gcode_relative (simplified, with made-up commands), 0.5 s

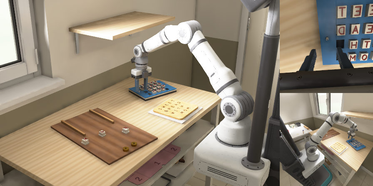R 672 -160 57, 1 0 -100, -32 -95 0, 48. Base. Camera -370 1370 834, 52 -76 -40, -82 -57 0

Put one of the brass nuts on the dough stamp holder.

G91 G1 X-60.1 Y99.8 Z13.6 A-0.1 B-0.2 C17.4 S33.7
